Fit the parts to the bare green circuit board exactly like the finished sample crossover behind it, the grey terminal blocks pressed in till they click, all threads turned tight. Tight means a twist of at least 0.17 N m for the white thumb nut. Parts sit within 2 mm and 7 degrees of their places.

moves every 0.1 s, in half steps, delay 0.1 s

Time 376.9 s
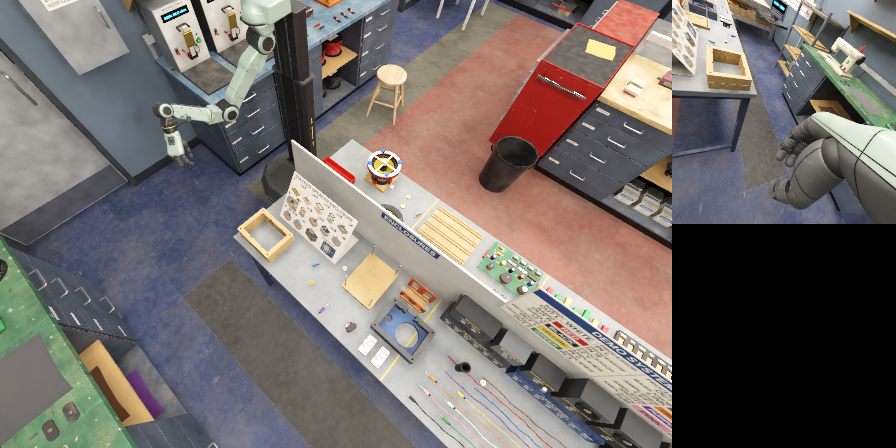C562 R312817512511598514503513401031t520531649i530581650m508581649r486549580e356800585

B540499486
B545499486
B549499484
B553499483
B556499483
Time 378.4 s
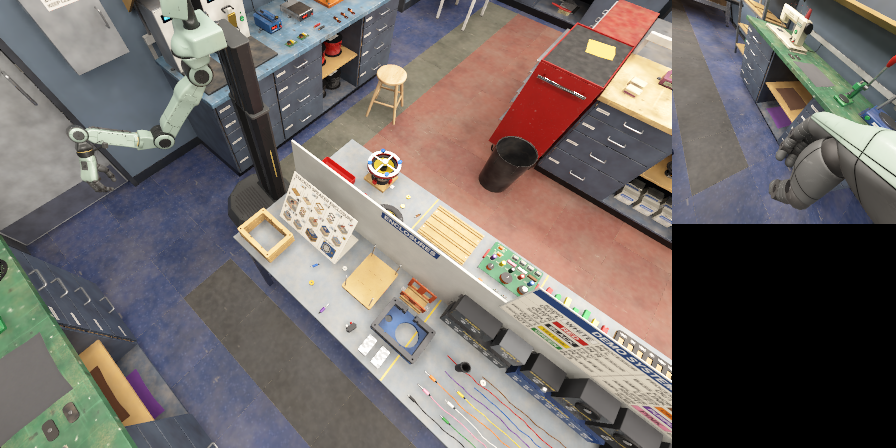C562 R221817471513598511483513402031t519531649i530581650m508581649r486549580e280800535

B555499484
B551499485
B547499487
B542499488
B538499489
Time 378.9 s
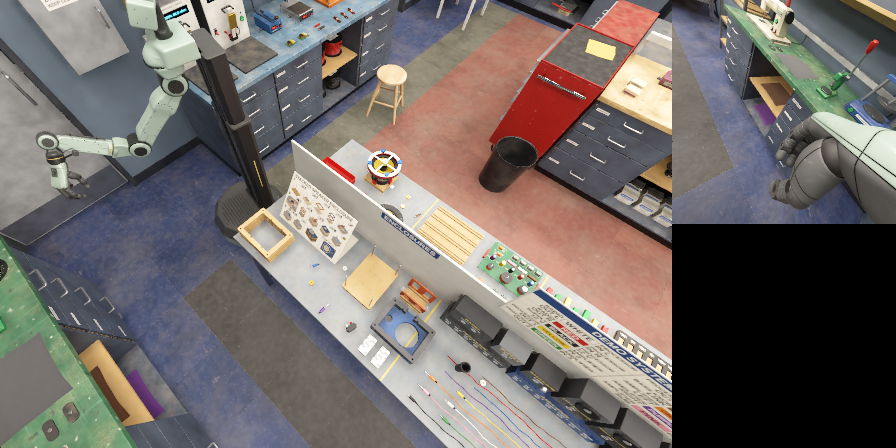C562 R192817461514598510478513403031t519531649i530581650m508581649r486549580e254800521

B533499491
B528499493
B522500495
B516500497
B509500497
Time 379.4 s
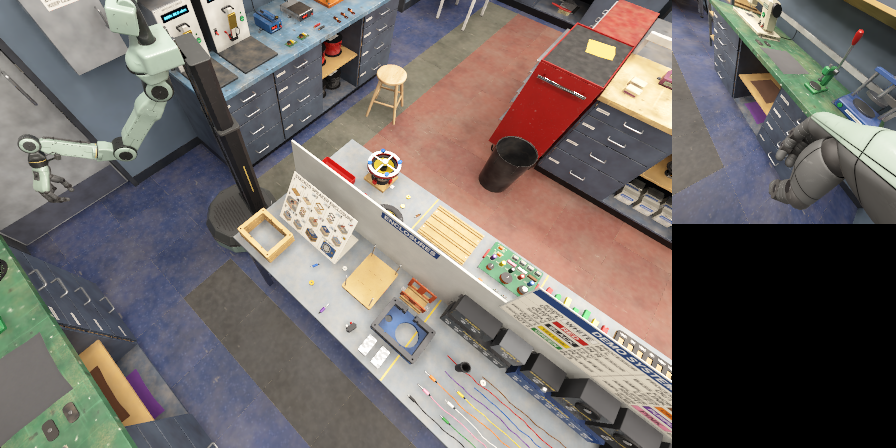C562 R176817456515598510475513404031t519531649i530581650m508581649r486549580e238800514

hold
hold
hold
hold
hold
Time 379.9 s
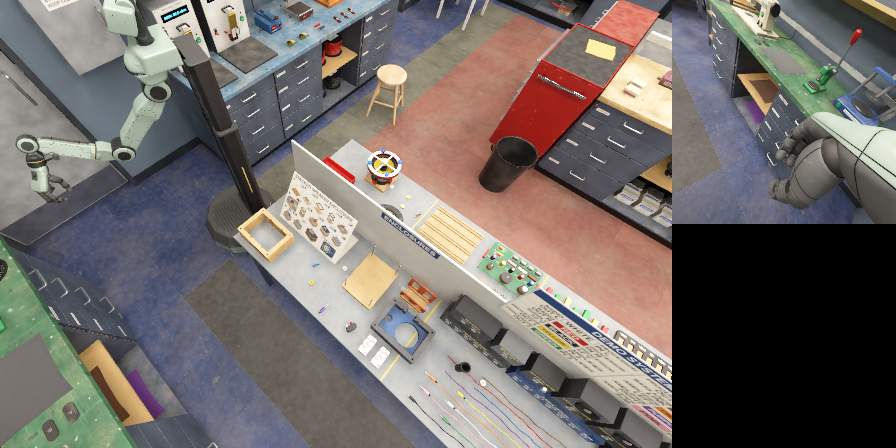C562 R175817457514598510475513404031t520531649i530581650m508581649r486549580e236800513

hold
hold
hold
B501500501
B503500503
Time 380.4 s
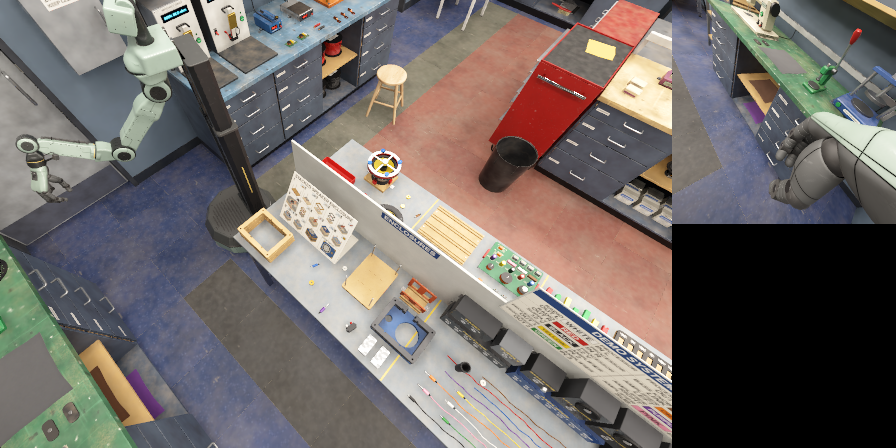C562 R175817457514598510474513404031t519531649i530581650m508581649r486549580e236800513

B506500507
B510500511
B514500514
B517500518
B521500522
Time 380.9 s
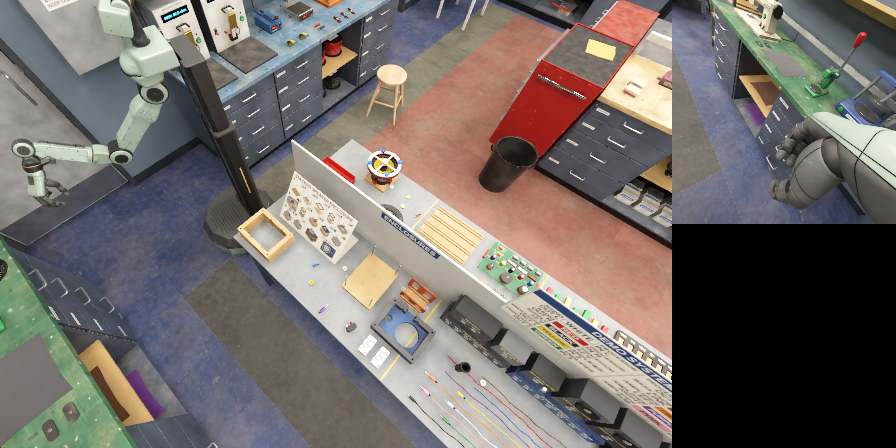C562 R174817449514598510478513403031t519531649i530581650m508581649r486549580e234800509

R501500497 B524501525
B527501528
B530501530
B533501532
B536501536
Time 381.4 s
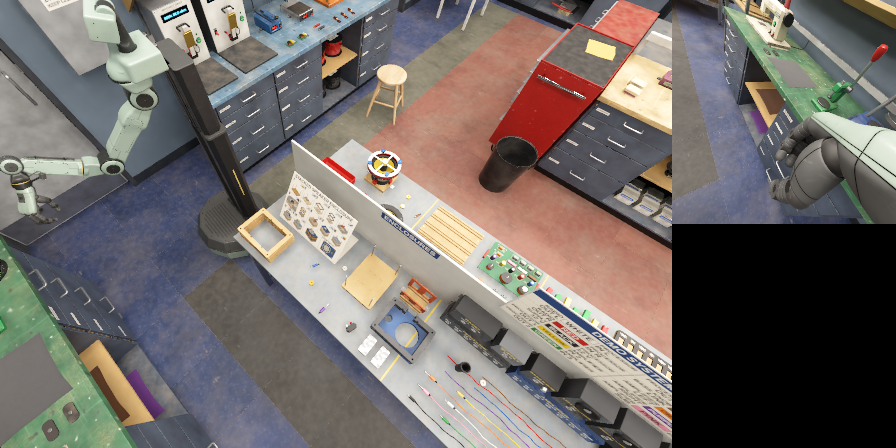C562 R175817425513598512488513402031t519531649i530581650m508581649r486549580e228800492

B539501539
B542502542
B545502544
R501502497 B547502545
B549502548
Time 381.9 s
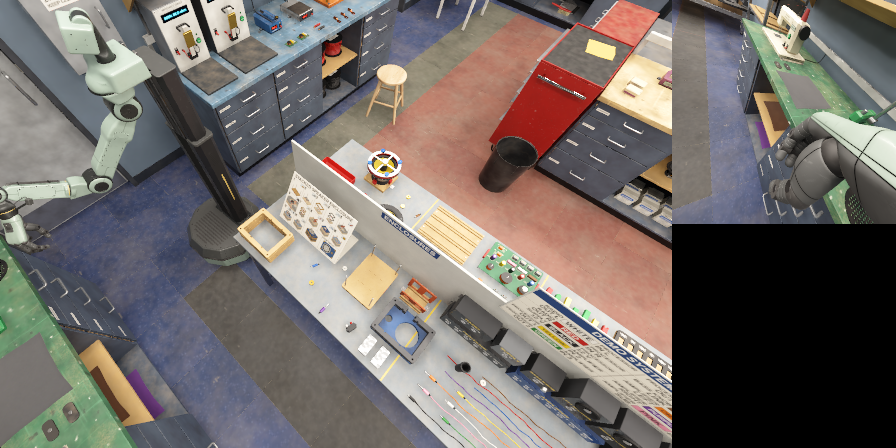C562 R179817389511598514504513401031t519531649i530581650m508581649r486549580e222800465

B552503552
B554503553
B556503554
R501500497 B558503556
B560503558
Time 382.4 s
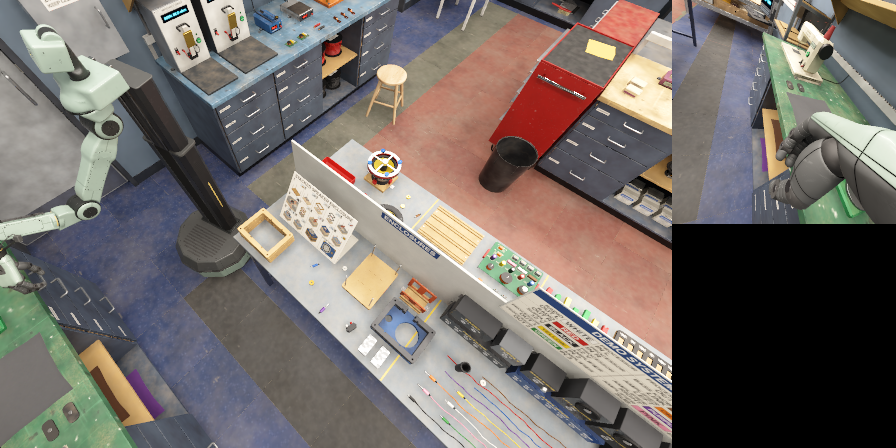C562 R194817345508598516524513404031t519531649i530581650m508581649r486549580e220800428

B561504560
B562504562
B564504561
B565504562
B566504564
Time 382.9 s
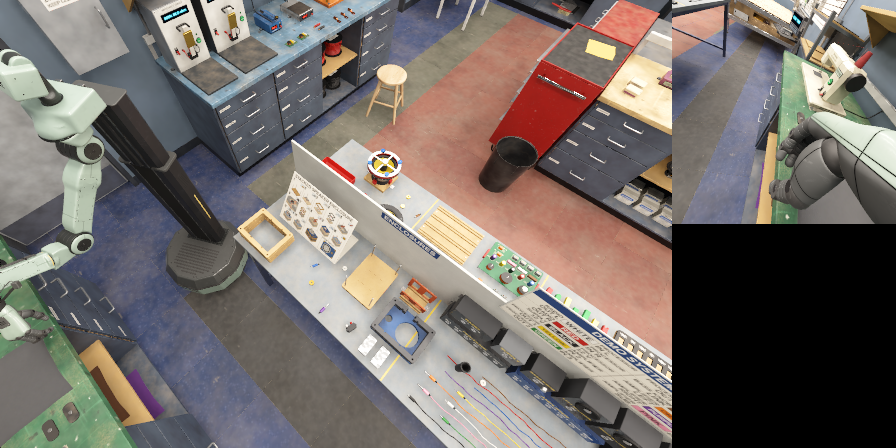C562 R218817303504598517544513411031t519531649i530581650m508581649r486549580e227800386

B566504565
B566505565
B567505566
B567505564
B567504564
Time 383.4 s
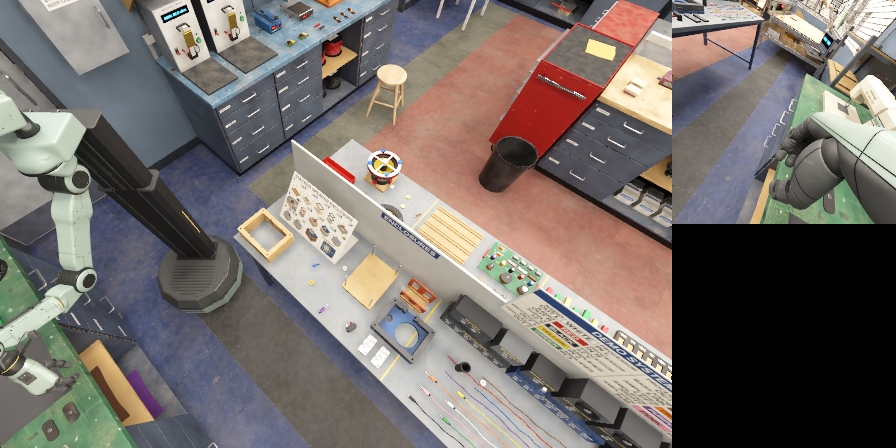C562 R263817257499598517567513427031t519531649i530581650m508581649r486549580e246800344

B567504564
B567505565
B566505565
B565504562
B564504561
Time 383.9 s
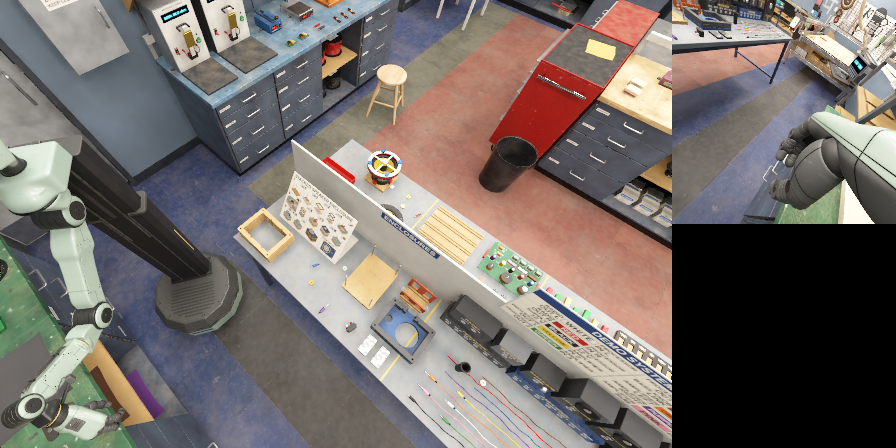C562 R313817227495598517583513446031t519531649i530581650m508581649r486549580e275800307

B563504562
B562504560
B560504558
B558504557
B557504554
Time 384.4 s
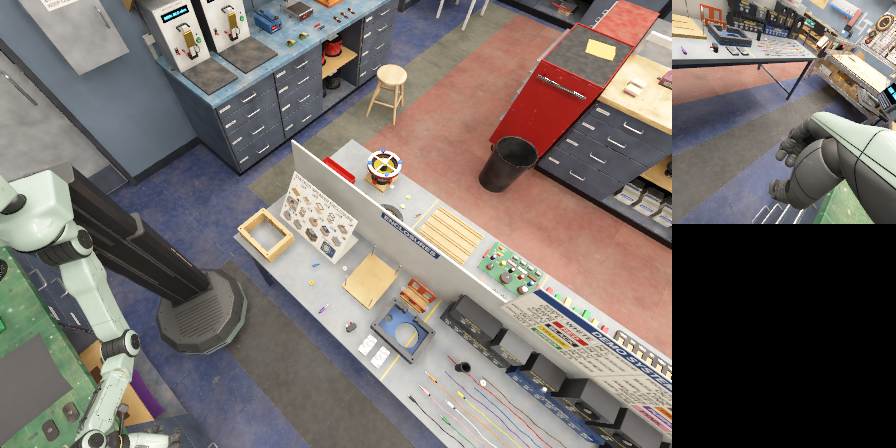C562 R365817213491598515594513468031t519531649i530581650m508581649r486549580e309800280

B555504551
B553503549
B551503546
B548503543
B545502541
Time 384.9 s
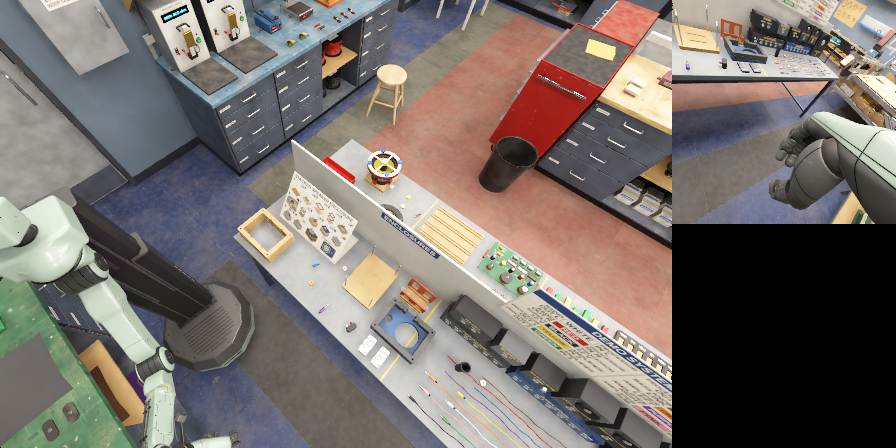C562 R412817210488598513598513488031t519531649i530581650m508581649r486549580e344800265

B543502537
B541502536
B538502533
R500500500 B534501529
B531501526
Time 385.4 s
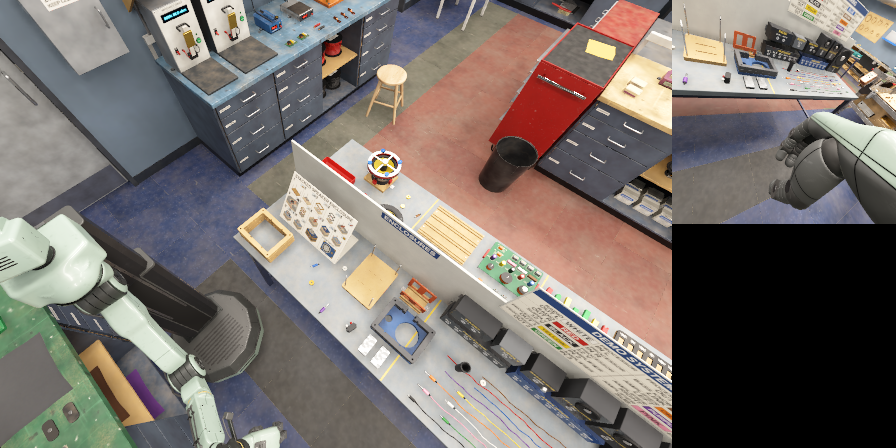C562 R448817215486598511599514504031t520531649i530581650m508581649r486549580e373800258

R496498499 B529501524
B526501520
B522500516
B519500514
B516500513
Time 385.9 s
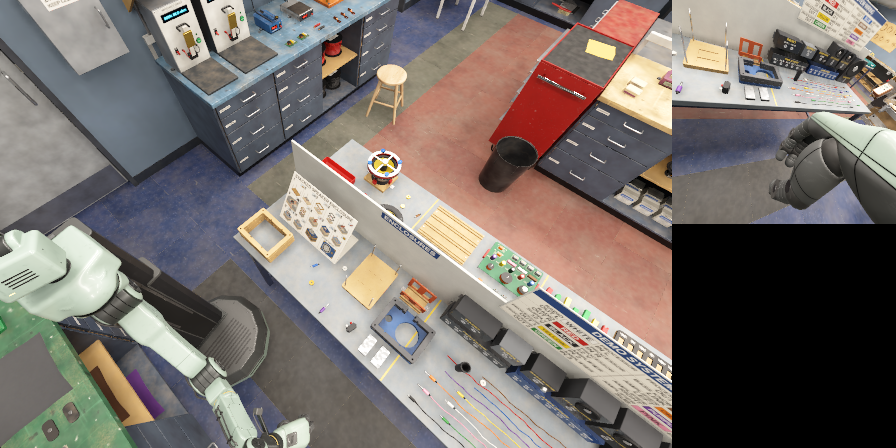C562 R470817220485598510598514513031t519531649i530581650m508581649r486549580e392800255

B512500511
B508500509
B505500507
hold
hold
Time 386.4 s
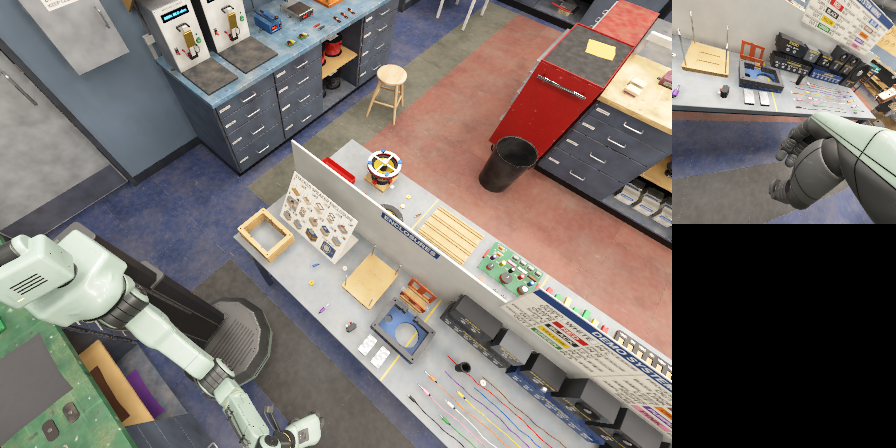C562 R477817221485598509598514516031t520531649i530581650m508581649r486549580e400800255

hold
hold
hold
hold
hold
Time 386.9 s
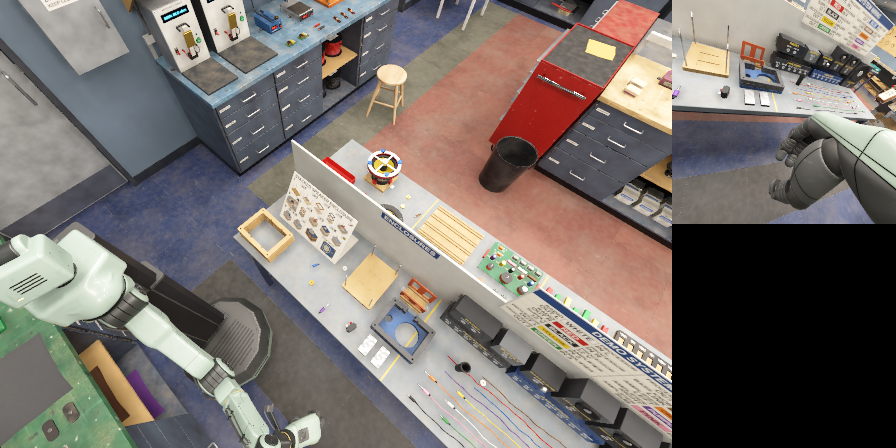C562 R477817222485598509598513516031t519531649i530581650m508581649r486549580e400800255

hold
R502500512
R506502530499498498500
R512502555499496498500
R518502580499496498500
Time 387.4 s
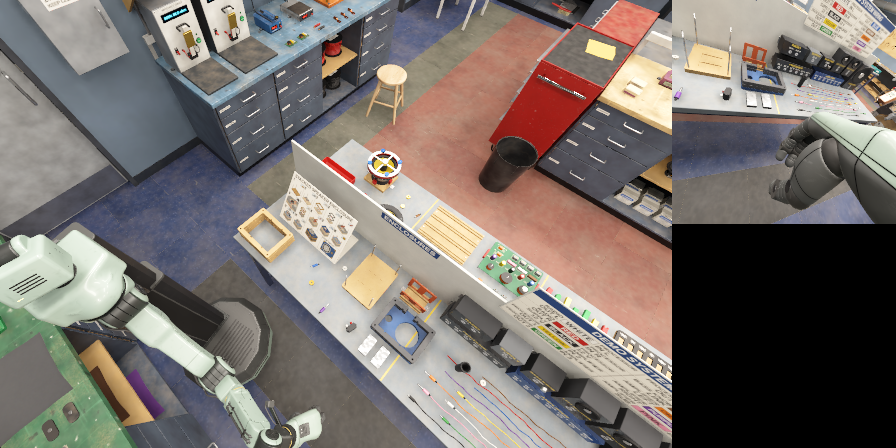C562 R478817226486599509598513517031t519531649i530581650m508581649r486549580e400801257

R522504604499494496500
R526506622499492496500
R526506630499492496500
R526506630499492496500
R528506630501492496500
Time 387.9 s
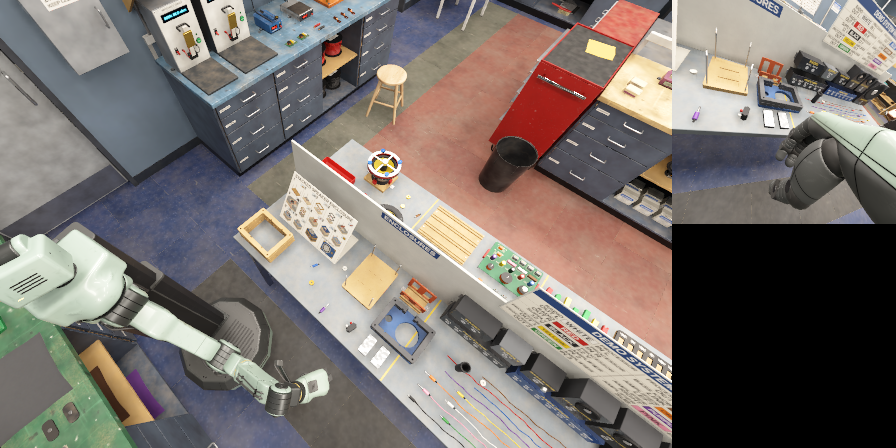C562 R484818258489599506597510523031t520531649i530581650m508581649r486549580e400808272

R528506630501492496500
R526508630501492496500
R526506630500492494500
R526506630498492494500
R528506630500492494500
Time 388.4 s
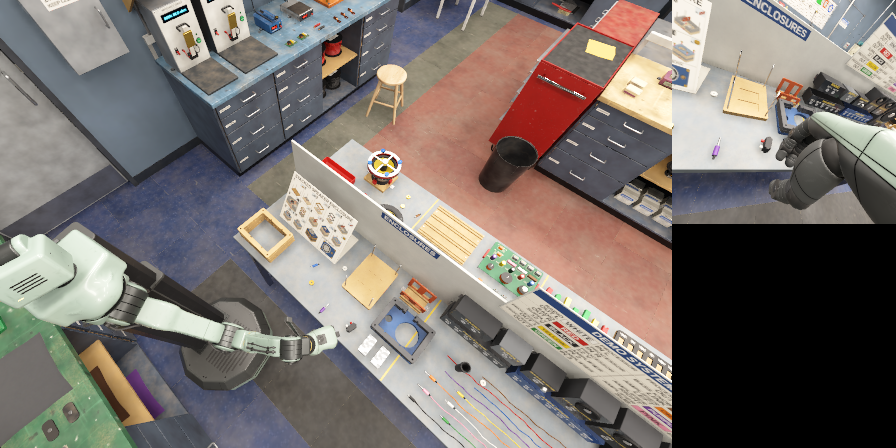C562 R492820294493600504595506530031t519531649i530581650m508581649r486549580e401813290

R528506630501492496500
R526506628501492496500
R526506630500492494500
R528506630500492494500
R528506630498492494500
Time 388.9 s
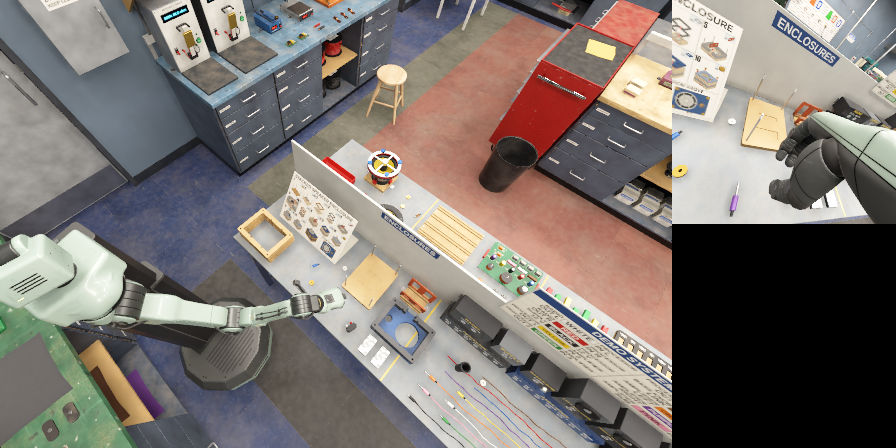C562 R500822330496600503593502537031t519531649i530581650m508581649r486549580e404812306

R528504630498492494500
R526506628500492494500
R527510626500492494500
R525532612500494494500
R520558592501496496500
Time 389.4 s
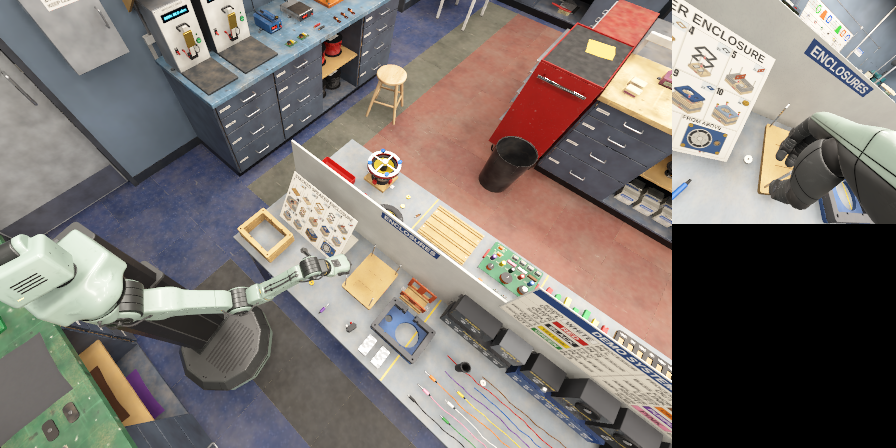C562 R507825365500600500590500544031t520531649i530581650m508581649r486549580e408806322

R514590563
R510612537
R505610522
R504592513
R504564507501500497500
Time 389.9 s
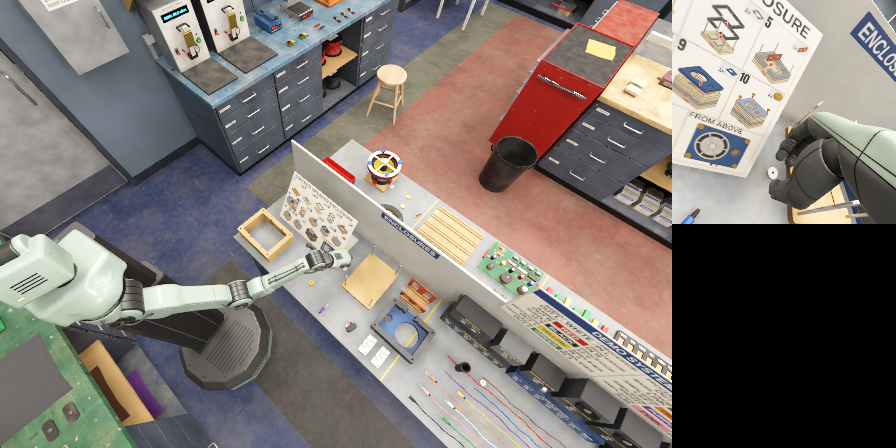C562 R510850380501600500589499546031t520531649i530581650m508581649r486549580e406806329

R503538503
R502518499
R499506498
hold
hold
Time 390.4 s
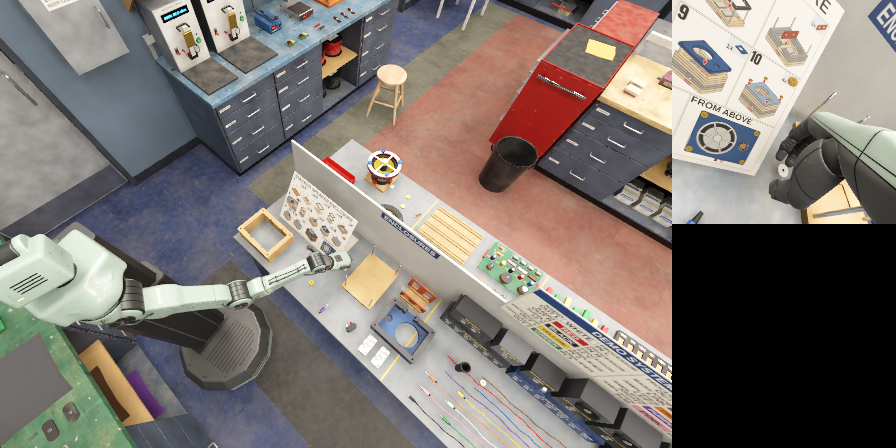C562 R511858381502600501589498546031t520531649i530581650m508581649r486549580e406806329

hold
hold
hold
R501500497
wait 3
R510504499
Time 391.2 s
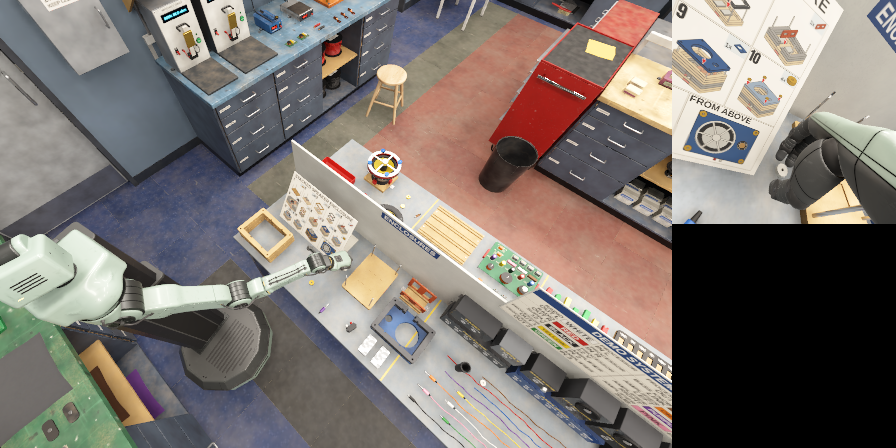C562 R511858380502600501589498546031t519531649i530581650m508581649r486549580e406806329

R522512497t500501500m500499500
R532524496
R534534495
R523532494
R509526495
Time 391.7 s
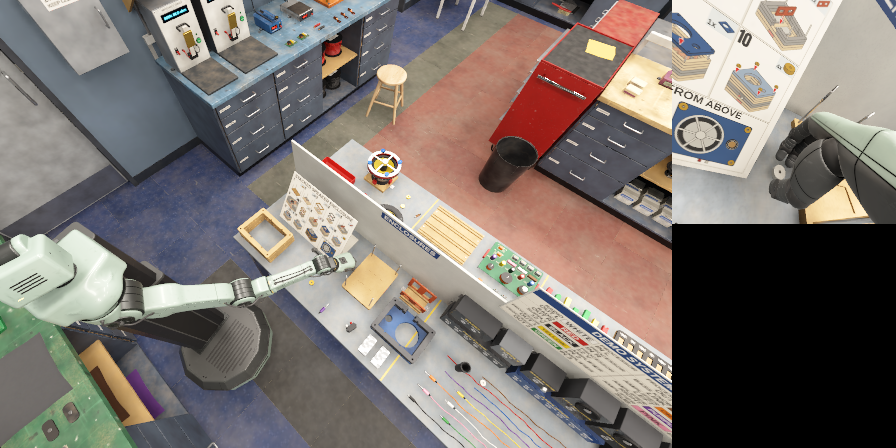C562 R517863380501600501589498546030t520532649i530581650m508581649r486549580e411801330

R501514497
hold
hold
hold
R500502500
R498504501
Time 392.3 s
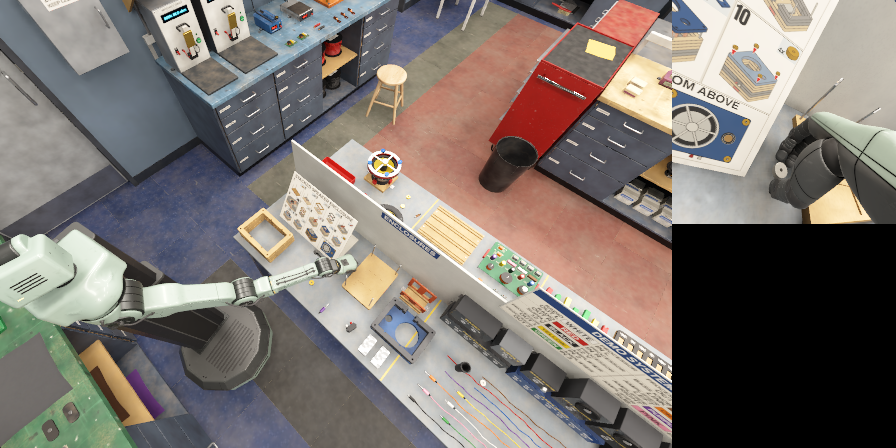C562 R518866379502600501589498546030t520532649i530581650m508580649r486549580e413800330

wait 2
Rt500499500
hold
Rt500502500i500499500m500499500
Rt500505500i500496500m500496500
hold
Rt500505500i500496500m500496500
